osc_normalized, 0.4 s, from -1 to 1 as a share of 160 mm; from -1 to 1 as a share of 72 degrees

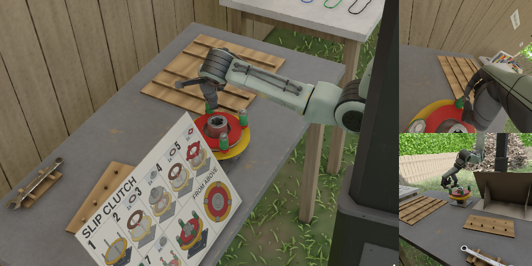R 224 552 141, 5 3 -100, 90 43 6, 5, tips 13 38 129, 25 70 130, 8 54 76, -14 52 68. Base. Camera -866 83 1149, 66 31 -69, 37 -93 -6

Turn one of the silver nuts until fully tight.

[0.001, -0.004, 0.000, 0.001, -0.001, -0.030, 1.00, 0.014, 0.002, -0.006, 0.000, 0.000, 0.000, 0.000, 0.000, 0.000, 0.000, 0.000, 0.000, 0.000, 0.000, 0.000]
